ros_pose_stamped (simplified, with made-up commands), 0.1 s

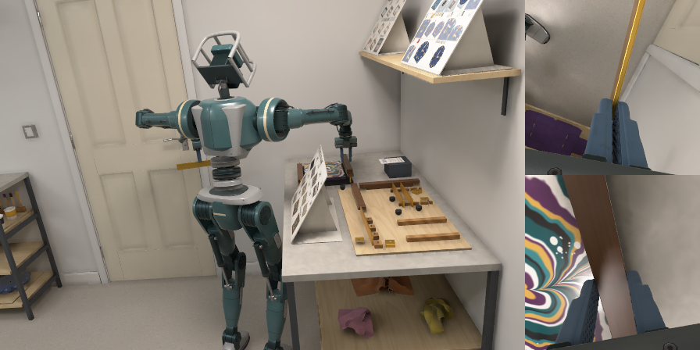R 590 -330 80, 0 1 -100, 42 -91 -1, 29. L 349 454 113, 0 0 -100, 80 60 0, 4. Base. Camera -1430 -998 770, 81 48 -33, 47 -87 -11
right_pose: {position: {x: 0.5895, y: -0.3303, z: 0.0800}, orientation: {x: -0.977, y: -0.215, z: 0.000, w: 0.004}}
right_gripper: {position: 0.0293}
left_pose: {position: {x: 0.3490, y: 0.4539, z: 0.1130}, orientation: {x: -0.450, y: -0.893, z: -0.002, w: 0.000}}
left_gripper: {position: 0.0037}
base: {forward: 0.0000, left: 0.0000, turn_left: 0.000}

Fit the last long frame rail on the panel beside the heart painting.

right_pose: {position: {x: 0.5885, y: -0.3313, z: 0.0777}, orientation: {x: -0.976, y: -0.215, z: -0.002, w: 0.014}}
right_gripper: {position: 0.0192}
left_pose: {position: {x: 0.3489, y: 0.4539, z: 0.1132}, orientation: {x: -0.450, y: -0.893, z: -0.002, w: 0.000}}
left_gripper: {position: 0.0003}
base: {forward: -0.0001, left: -0.0001, turn_left: 0.000}
